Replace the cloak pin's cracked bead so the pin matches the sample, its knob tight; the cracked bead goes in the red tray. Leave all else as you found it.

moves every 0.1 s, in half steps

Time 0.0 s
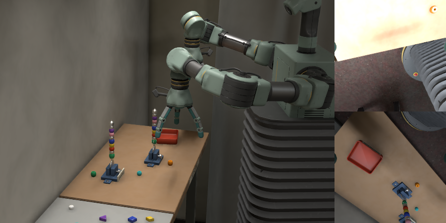C519 R522647739500600500507500400142t500418647i571541647m429541647e539607804 L509663655500600500493500600142t500582647i571459647m429459647e551609598

R503498501t500501500i499500500m501500500 L503498501
R496498493500506500500t500509500i492496500m508496500
R485498481500514500500t500512500i490494500m510494500
R470498462500526500500t500511500i491494500m509494500
R458498448500534500500t500508499i491495499m509495499
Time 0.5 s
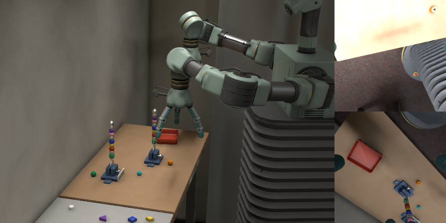C519 R520647737500600500501500400125t500430647i561535647m439535647e537607802 L509663656500600500493500600142t500582647i571459647m429459647e551609598

R451498435500542500500t500506500i491495500m509495500
R448498433500544500500t500505500i491495500m509495500
R447498431501546502500t500506500i490494500m510494500
R445500432501546502500t500507500i490494500m510494500
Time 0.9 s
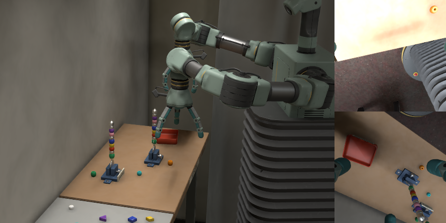C519 R511647727501600500478500402103t500437647i550529647m450529647e532607791 L509663655500600500493500600142t500582647i571459647m429459647e551609598

R445500432499546503500t500508500i490494500m510494500
R445500432499548503500t500508500i490494500m510494500
R445498432498546501500t500508500i490494500m510494500
R446498434498546501500t500508500i490494500m510494500
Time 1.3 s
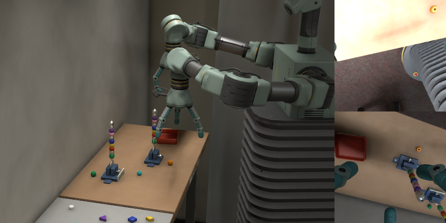C519 R502647716500600500454500411078t500447647i539522647m461522647e529607778 L509663655500600500493500600142t500582647i571459647m429459647e551609598

R446498434498546501500t500508500i489494500m511494500
R446498434501546502500t500511500i489494500m511494500
R450498438501544502500t500512500i489494500m511494500
R457498446501538502500t500512500i490494500m510494500
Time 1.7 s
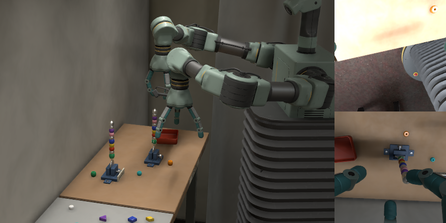C519 R494647707501600500436501423055t500457647i528516647m472516647e527607764 L509663655500600500493500600142t500582647i571459647m429459647e551609598

R470498462499528503500t500512500i495497500m505497500
R482498480t500512500i496497500m504497500
R493498492t500509500i499499500m501499500
R500498500t500508497i487492494m513492494
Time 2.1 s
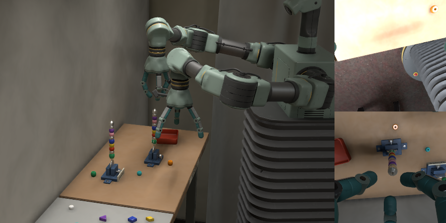C519 R489647700500600500425500434032t500473647i520511647m480511647e527607757 L509663655500600500493500600142t500582647i571459647m429459647e551609598

Rt500504500i499500500m501500500
Rt500508498i491495496m509495496
Rt500515494i485491491m515492491
Rt500501500i500500499m500500499
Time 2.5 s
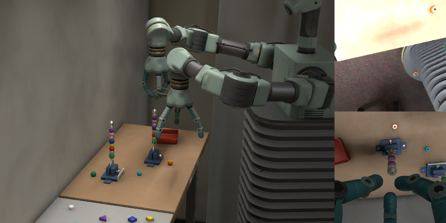C519 R489648700500600500425500434010t500483644i510506643m490506643e527607757 L509663655500600500493500600142t500582647i571459647m429459647e551609598

R505496504t500495503i509505504m491505504
R505494504
Rt500496502
hold
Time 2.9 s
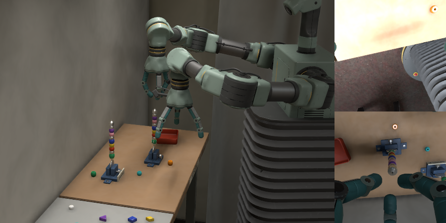C519 R489647700500600500425500434025t500479647i518510646m482510646e527606757 L509663655500600500493500600142t500582647i571459647m429459647e551609598

hold
R504498503
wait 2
R505498504
R505498509500502500500 B501501502
R506498515 B502503504
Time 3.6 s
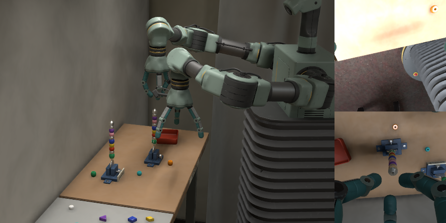C519 R489647700500600500425500434027t500478647i519510646m481511646e527606758 L509663655500600500493500600142t500582647i571459647m429459647e551609598

R507498521 B502504505
R507498526500504500500 B502504506
R509498534 B503505507
R511496542500506500500 B504506509
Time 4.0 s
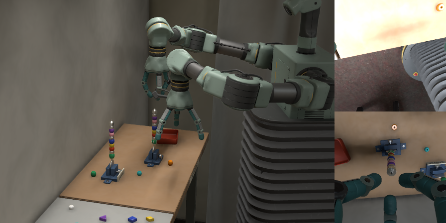C519 R489647700500600500425500434027t500478647i519510646m481511646e525607758 L509663651500600500492500600142t500582647i571459647m429459647e552609595

R511498546 B505508510
R513498550499506498500 B505508511
R514498554500506500500 B506509512
R515498560500508500500 B506510514
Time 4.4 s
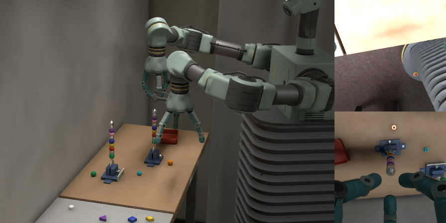C519 R489647699500600500425500434027t500478647i519510646m481511646e522608759 L509663643500600500488500599142t500582647i571459647m429459647e553609590

R517496568500508500500 B506511515
R519498572500508500500 B507512516
R521496575500508500500 B507512516
R518498579500510500500 B508513517
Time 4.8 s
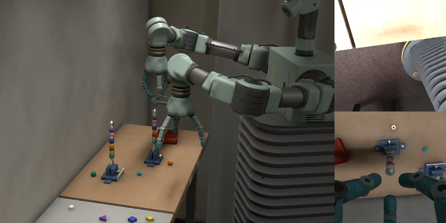C519 R489647699499600500425499434027t500478647i519510646m481511646e518609761 L510663633500600500484500599142t500582647i571459647m429459647e556609581

R518498584500510500500 B508513518
R520498587500510500500 B509514520
R523498588502510499500 B508514520
R525498591502510499500 B508515520
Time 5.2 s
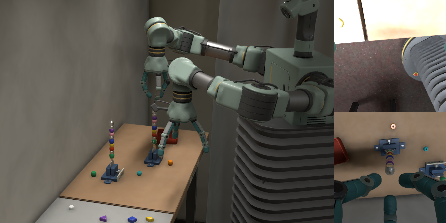C519 R489647699499600500425500434027t500478647i519510646m481511646e514610762 L511663621500600500478500598142t500582647i571459647m429459647e560609572

R526496593502510499500 B509515521
R525496596500512500500 B510516521
R523498597499512498500 B510516522
R522500599499512498500 B509516521
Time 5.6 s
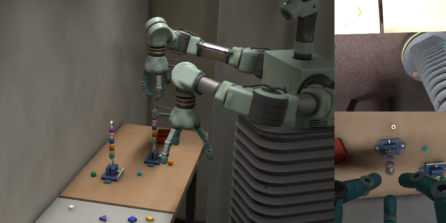C519 R489647699500600500425500434027t500478647i519510646m481511646e511611762 L513663607500600500473500596142t500582647i571459647m429459647e565609561

R524498599500512500500 B509516522
R525496600500512500500 B509516522
R527496599500512500500 B510516522
R524498599502512499500 B509515522
